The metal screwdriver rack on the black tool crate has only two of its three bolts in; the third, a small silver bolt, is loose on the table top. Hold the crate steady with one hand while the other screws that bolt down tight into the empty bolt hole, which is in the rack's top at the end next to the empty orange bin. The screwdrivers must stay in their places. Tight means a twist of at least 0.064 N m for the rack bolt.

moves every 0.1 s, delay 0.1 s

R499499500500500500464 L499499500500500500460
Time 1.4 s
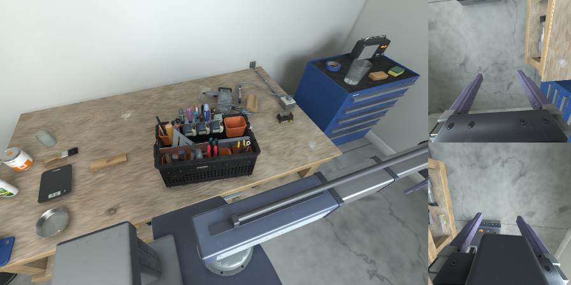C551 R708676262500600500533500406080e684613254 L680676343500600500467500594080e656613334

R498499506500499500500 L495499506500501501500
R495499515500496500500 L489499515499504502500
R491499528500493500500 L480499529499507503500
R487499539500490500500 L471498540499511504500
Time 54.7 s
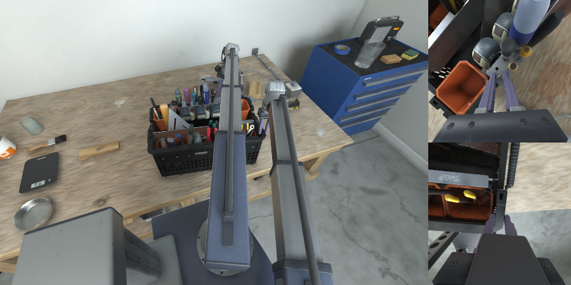C552 R559677404500600500599500517021e556614379 L507672463477592468419500559015e520614458

L499497500500530500497
L499497501500532500497
L500497501501532500500
L500497501501531500497
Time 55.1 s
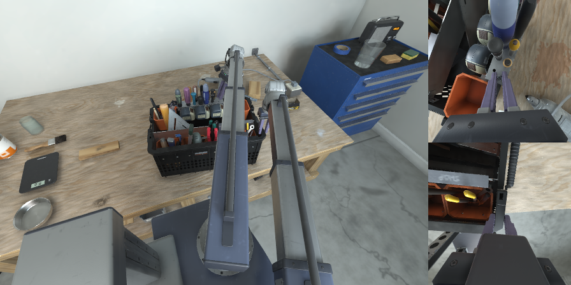C552 R559677404500600500599500517021e556614379 L507672464467592479447500585010e525614452

L500497501500531500500
L500497501500532500500
L500497501500532500500
L500497500500531500500
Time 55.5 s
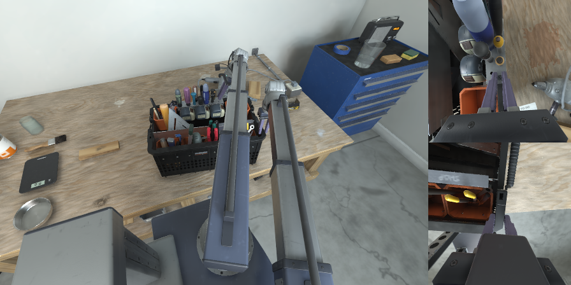C552 R559677404500600500599500517021e556614379 L507672464461592495487499599009e528614443

L501497500500531500500
L501497500500531500500
L501497500500531500500
L501498500499531500500
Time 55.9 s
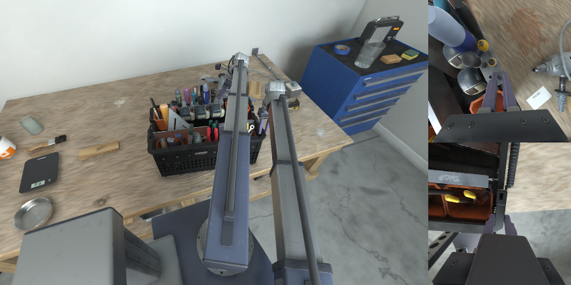C552 R556676406500600500599500516021e553614381 L504672467462592512528499596009e525614435

L501498500499532500500
L502498500499532500500
L502498500500531500500
L502498499500531500500
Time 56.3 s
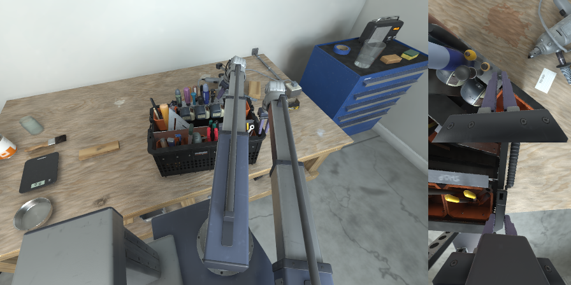C552 R559677404500600500599500517021e556614379 L507672466470592526565500576009e524614425

L502498499500531500500
L502498499500529500506
L501498499500520500500
hold
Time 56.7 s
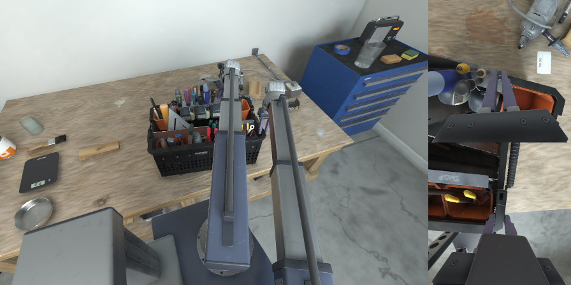C551 R561675407500600500599500517021e559612382 L510670469483592536589499545009e520612421

hold
L501498498
hold
L500498499500497500500
L499498499499481500500
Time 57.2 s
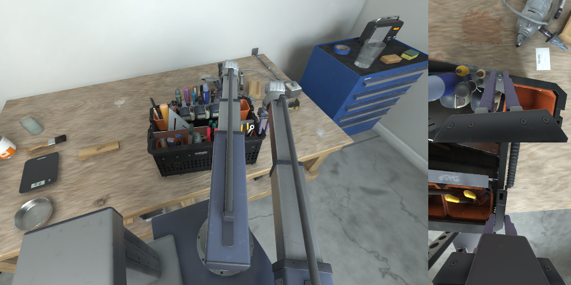C552 R559677404500600500599500517021e556614379 L508672466484592536591499542015e516614418

L499498498499462500500
L499497498500450500500
L498497497500448500500
L498497497500447500500
